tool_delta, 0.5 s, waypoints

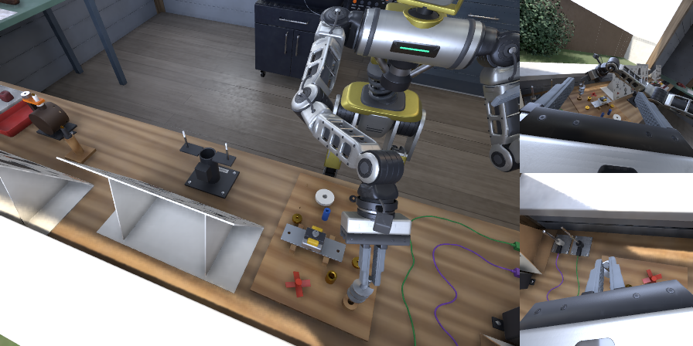R 207 541 192, -2 74 -67, -100 0 4, 11. L 499 352 418, -91 7 -41, -41 -10 91, 110. Base. Camera 716, 0 77 64, 100 0 0

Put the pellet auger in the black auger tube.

R545534399498500501489 L500500500
